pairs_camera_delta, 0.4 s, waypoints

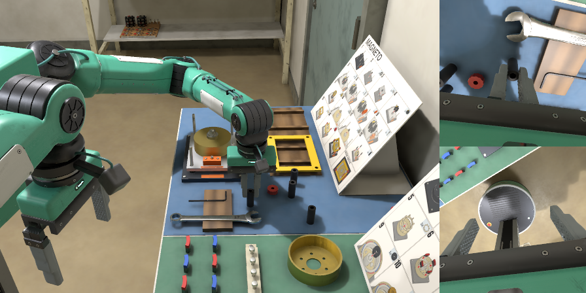R -192 131 607, 2 82 57, -31 54 -78, 110. L 75 109 1076, 2 83 56, -100 2 1, 16. Base. Camera 731, -2 -82 -57

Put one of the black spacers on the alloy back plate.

L: position x=-2 y=-19 z=-12 grip=-16 | base forward=+0 left=+0 turn_left=+0.0
